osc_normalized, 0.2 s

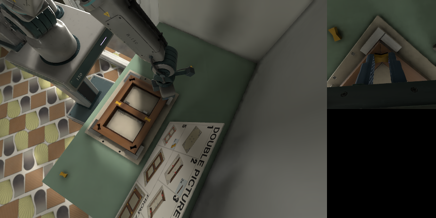R 528 7 898, 0 1 -100, 63 -78 0, 23. Base. Camera 639 -255 1522, -14 30 -94, 92 40 -1

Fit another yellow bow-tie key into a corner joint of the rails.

[0.000, 0.001, -0.023, 0.000, 0.000, 0.000, 1.00, 0.000, 0.000, 0.000]
